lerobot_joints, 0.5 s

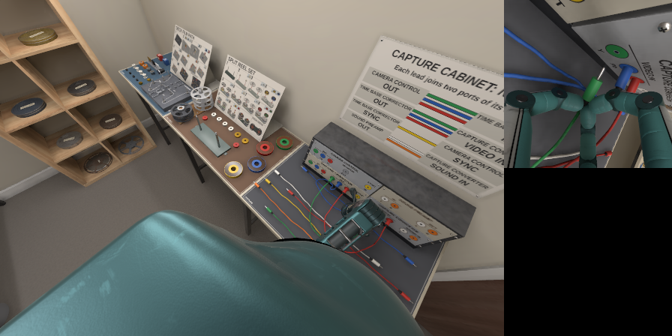R joints 12 13 98 11 -91 68, 544 -143 895, 43 -54 -73, -7 -82 57, 3, tips 0 -15 137, 9 5 135, -3 2 136. Torso joints 732. Base. Camera 81 48 1614, 40 37 -84, 68 -73 0
{"j1.pos": 12.1, "j2.pos": 13.3, "j3.pos": 97.5, "j4.pos": 11.1, "j5.pos": -90.7, "j6.pos": 67.7, "grip.pos": 2, "thumb_x.pos": 0.0, "thumb_y.pos": -15.0, "thumb_z.pos": 136.7, "index_x.pos": 9.0, "index_y.pos": 5.2, "index_z.pos": 135.1, "middle_x.pos": -3.0, "middle_y.pos": 1.7, "middle_z.pos": 136.5, "t1.pos": 732.1, "forward.pos": 0.0, "left.pos": 0.0, "turn_left.pos": 0.0}

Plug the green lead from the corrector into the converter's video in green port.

{"j1.pos": 12.3, "j2.pos": 14.4, "j3.pos": 95.1, "j4.pos": 12.3, "j5.pos": -86.6, "j6.pos": 66.8, "grip.pos": 0, "thumb_x.pos": 0.0, "thumb_y.pos": -9.8, "thumb_z.pos": 133.5, "index_x.pos": 3.9, "index_y.pos": 2.1, "index_z.pos": 132.0, "middle_x.pos": 4.0, "middle_y.pos": -2.3, "middle_z.pos": 131.4, "t1.pos": 732.2, "forward.pos": 0.0, "left.pos": 0.0, "turn_left.pos": 0.0}
